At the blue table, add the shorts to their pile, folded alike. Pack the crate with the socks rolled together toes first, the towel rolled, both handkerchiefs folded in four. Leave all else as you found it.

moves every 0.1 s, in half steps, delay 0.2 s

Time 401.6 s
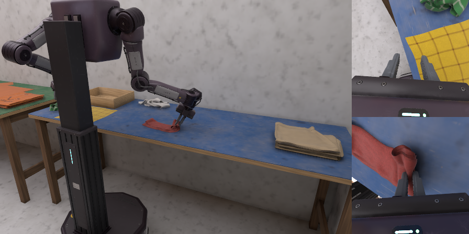C521 R502637588459591499591541496009e449564555 L310607624462588528571508570043e321526527

R496488499495504468500
R493488499494504466500
R493490499493506468500
R490492502494506469500
R486492504495504468500
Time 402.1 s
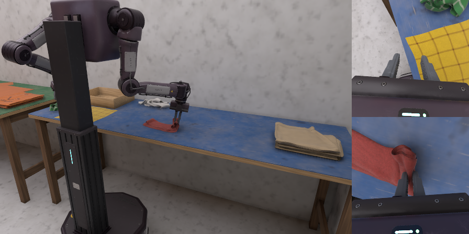C521 R501633588490599495599510491009e443566532 L310607623462588528571508570043e321526527

R485494503494504466500
R483496504493504468497
R482500503494504469500
R482502503494504469500
R482502503494506469500
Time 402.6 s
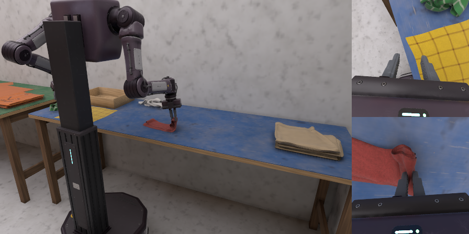C521 R497630589521597488597478487009e465560511 L310607623462588528571508570043e321526527

R480504502493506468500
R479506501493504468500
R480506502493506468500
R480506502493506468500
R479508501493506468500
